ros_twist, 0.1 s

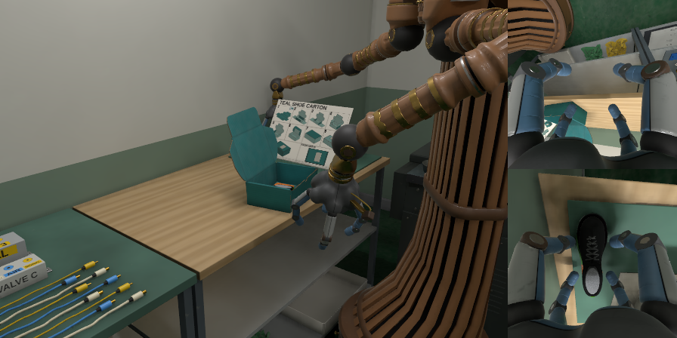R 592 -790 45, -1 0 -100, -24 97 0, 92, tips 0 -56 179, 56 0 179, 0 56 179, -56 0 179. L 422 465 131, 13 -37 -92, 11 93 -36, 109, tips 0 64 179, 64 0 179, 0 -64 179, -65 0 179. Base. Camera 516 1480 642, 9 -94 -33, -100 -9 -1

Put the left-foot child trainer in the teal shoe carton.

right_twist: {linear: {x: 0.000, y: 0.000, z: 0.000}, angular: {x: 0.00, y: 0.00, z: 0.00}}
right_gripper: {position: 0.083}
right_thumb: {thumb_x: 0.000, thumb_y: 0.000, thumb_z: 0.000}
right_index: {index_x: 0.000, index_y: 0.000, index_z: 0.000}
right_middle: {middle_x: 0.000, middle_y: 0.000, middle_z: 0.000}
right_ring: {ring_x: 0.000, ring_y: 0.000, ring_z: 0.000}
left_twist: {linear: {x: 0.000, y: 0.000, z: 0.000}, angular: {x: 0.00, y: 0.00, z: 0.00}}
left_gripper: {position: 0.110}
left_thumb: {thumb_x: 0.000, thumb_y: 0.000, thumb_z: 0.000}
left_index: {index_x: 0.000, index_y: 0.000, index_z: 0.000}
left_middle: {middle_x: 0.000, middle_y: 0.000, middle_z: 0.000}
left_ring: {ring_x: 0.000, ring_y: 0.000, ring_z: 0.000}
cmd_vel: {linear: {x: 0.000, y: 0.000}, angular: {z: 0.00}}
